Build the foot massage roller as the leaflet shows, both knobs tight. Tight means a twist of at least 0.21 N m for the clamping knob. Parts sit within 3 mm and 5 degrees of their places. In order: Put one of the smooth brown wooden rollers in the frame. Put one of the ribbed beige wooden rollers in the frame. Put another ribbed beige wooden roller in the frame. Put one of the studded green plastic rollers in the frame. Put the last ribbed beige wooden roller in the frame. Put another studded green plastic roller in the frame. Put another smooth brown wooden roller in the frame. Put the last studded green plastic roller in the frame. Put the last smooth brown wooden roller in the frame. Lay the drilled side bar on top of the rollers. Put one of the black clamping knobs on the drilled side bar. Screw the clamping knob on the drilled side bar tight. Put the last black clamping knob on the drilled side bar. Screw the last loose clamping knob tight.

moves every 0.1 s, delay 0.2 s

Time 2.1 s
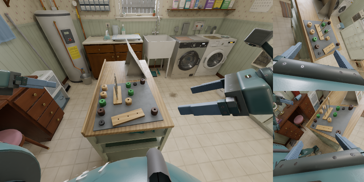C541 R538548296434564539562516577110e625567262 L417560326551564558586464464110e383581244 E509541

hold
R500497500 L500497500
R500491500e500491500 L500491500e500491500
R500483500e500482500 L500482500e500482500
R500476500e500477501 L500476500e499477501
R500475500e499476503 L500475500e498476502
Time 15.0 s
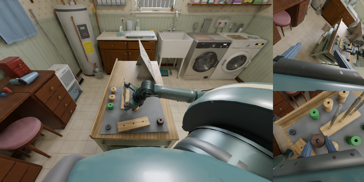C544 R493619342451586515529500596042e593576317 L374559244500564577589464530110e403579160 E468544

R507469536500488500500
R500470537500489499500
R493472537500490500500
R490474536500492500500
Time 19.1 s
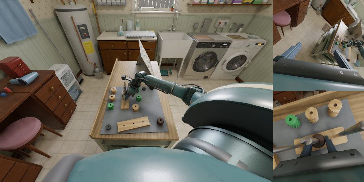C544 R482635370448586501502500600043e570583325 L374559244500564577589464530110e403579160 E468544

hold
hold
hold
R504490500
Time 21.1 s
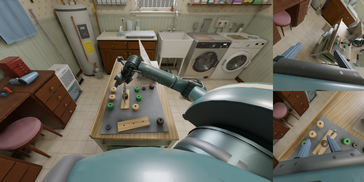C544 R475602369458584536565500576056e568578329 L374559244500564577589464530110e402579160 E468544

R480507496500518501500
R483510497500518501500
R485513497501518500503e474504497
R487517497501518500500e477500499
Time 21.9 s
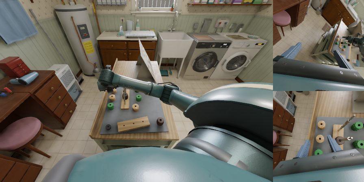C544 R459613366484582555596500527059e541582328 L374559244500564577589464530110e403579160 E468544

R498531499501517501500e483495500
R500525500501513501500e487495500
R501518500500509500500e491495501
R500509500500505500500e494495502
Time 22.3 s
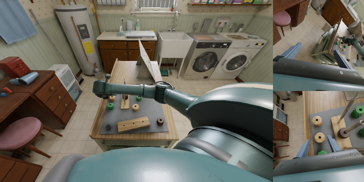C544 R458624366497581558600500505059e536580328 L374559244500564577589464530110e403579160 E468544

R500504499e498495503
hold
hold
hold
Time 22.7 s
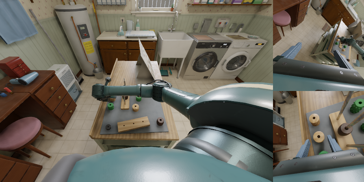C544 R459628366501581559600500499059e533578329 L374559244500564577589464530110e403579160 E468544

R500508503e499497501
R500516506e498495502
R501520508e496494503
R500519508500500500495e496495502
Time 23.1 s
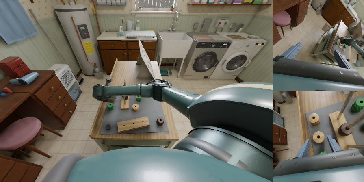C544 R459631367501581559600500499059e533577330 L374559244500564577589464530110e403579160 E468544

R500516507e496496501
R500513506e497497500
hold
R500502501
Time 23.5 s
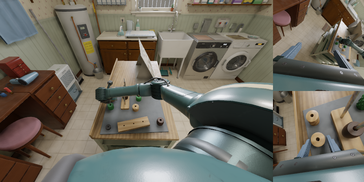C544 R459638370501581559600500499054e531575330 L374559244500564577589464530110e403579160 E468544

hold
R500500500500500500482
hold
hold
hold
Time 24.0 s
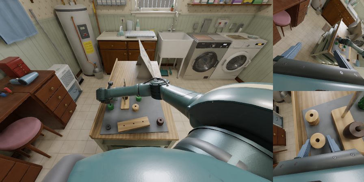C544 R459639370501581559600500499053e531575330 L374559244500564577589464530110e403579160 E468544

hold
hold
R500500500500500500494
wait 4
R500488498e501488507
R500474496e504480511
R500459496500496500500e509477513
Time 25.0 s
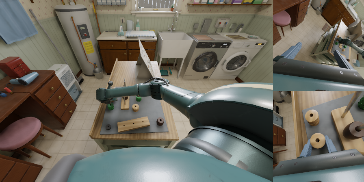C544 R459639370501581559600500499042e531575330 L374559244500564577589464530110e403579160 E468544

R499451496500492500500
R498448498500488500500
R499449498500485500500
R503455496500482500500
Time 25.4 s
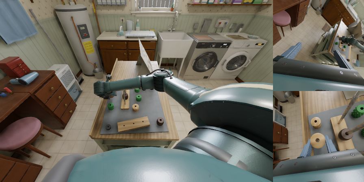C544 R459623369497581559600500505042e534566335 L374559244500564577589464530110e403579160 E468544

R510462492500481500500
R519471487500481500500
R528477482500482500500
R536485478500482499500
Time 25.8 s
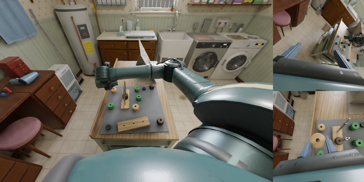C544 R460604367482581556595500530042e545557340 L374559244500564577589464530110e403579160 E468544

R542492475499483499500
R545498473499484500500
R543500474500485500500
R533501480500488500500
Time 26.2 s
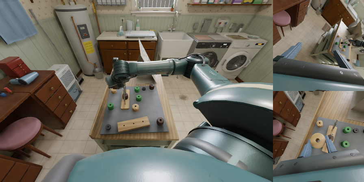C544 R477596356466581548582500557042e574552337 L374559244500564577589464530110e403579160 E468544

R522502486499492499500
R512502493499496499500
R505501498
R501501500
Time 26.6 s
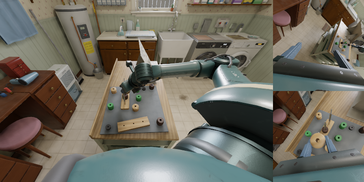C544 R490596348459581542572500569042e588549331 L374559244500564577589464530110e403579160 E468544

R500501500500500500500
hold
hold
hold
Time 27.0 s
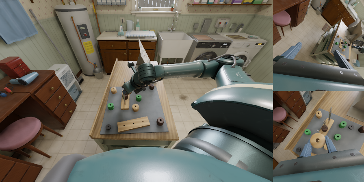C544 R491596348459581542572500570042e588549331 L374559244500564577589464530110e403579160 E468544

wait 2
R493501508
R485502516
R481504520
R482506519
R489510511
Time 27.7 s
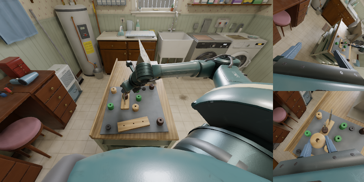C544 R488597352459581542572500570042e585550333 L374559244500564577589464530110e402579160 E468544

R496514504
R500516500
R501515500
R500513500
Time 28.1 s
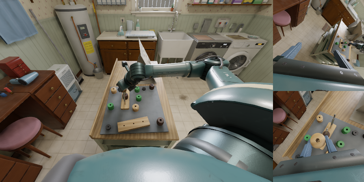C544 R483601357459581542572500570042e580553334 L374559244500564577589464530110e403579160 E468544

R500509500
R500505500
hold
R500500500
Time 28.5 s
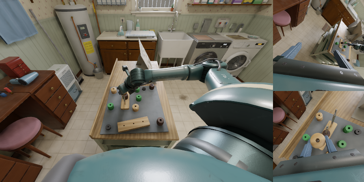C544 R483607357459581542572500570042e580555334 L374559244500564577589464530110e403579160 E468544

hold
R500502500
R500510500
R500521500e500506499
R500532500e497509499
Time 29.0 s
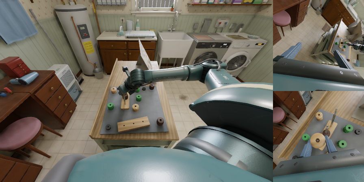C544 R483608357459581542572500570042e580556334 L374559244500564577589464530110e403579160 E468544

R500538500
R500541500
R500540500
R500531500
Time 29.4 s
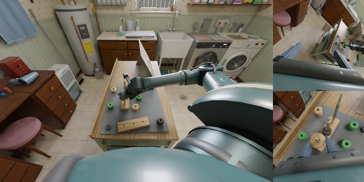C544 R483622357459581542572500570042e578562333 L374559244500564577589464530110e403579160 E468544

R501521500
R500511500
R500505500500500500510
R500500500500500500508
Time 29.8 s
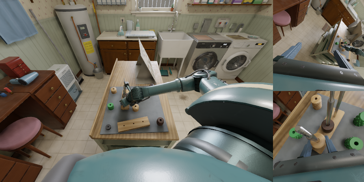C544 R483634357459581542572500570042e577566332 L374559244500564577589464530110e403579160 E468544

hold
R500500500
hold
hold
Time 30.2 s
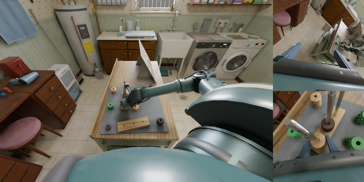C544 R483635357459581542572500570050e577567332 L374559244500564577589464530110e403579160 E468544

R503491497
R506481494
R506473494e510486501
R504469496500502500500e506484503
R499462502500507500500
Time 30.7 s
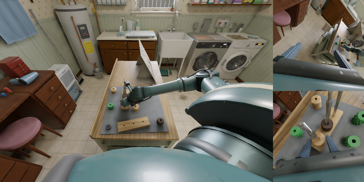C544 R485628355459581542572500570050e580563332 L374559244500564577589464530110e403579160 E468544

R494456509500512500503
R489454513500513500500
R485456517500513500504
R481461522500514500500
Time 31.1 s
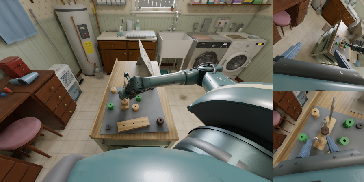C544 R483612357464581547580500560053e578559334 L374559244500564577589464530110e403579160 E468544

R477467526500515500500e463490512
R475481529500516500500e459492510
R475497529500517500503
R477517527500517500500
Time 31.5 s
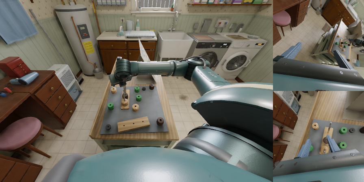C544 R473597368477581554592500539054e561554340 L374559244500564577589464530110e403579160 E468544

R478530525501516500500
R481540522501514500500
R484544519500512500500
R487546516500511500500
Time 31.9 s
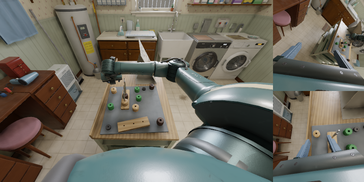C544 R464605378489581557598500519057e547558340 L374559244500564577589464530110e403579160 E468544

R488545514501510500503
R491536510501507501500
R495524507501505501500
R498512504500503500500
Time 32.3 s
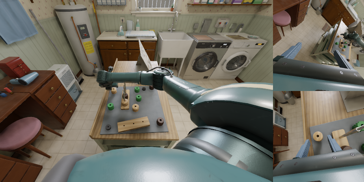C544 R458625385499581558600500502060e530567334 L374559244500564577589464530110e403579160 E468544

R499506501500501500500
R499502500
hold
hold
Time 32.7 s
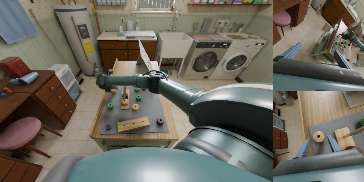C544 R457628386501581559600500499060e528568333 L374559244500564577589464530110e403579160 E468544

R500508503
R500516506
R500521508
R499520508500500500494
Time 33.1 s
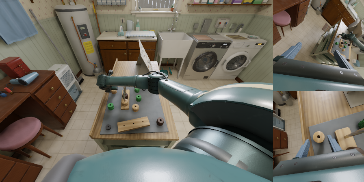C544 R458632387501581559600500499060e526569332 L374559244500564577589464530110e403579160 E468544

R500517507
R500513505
R501508503
R500503501
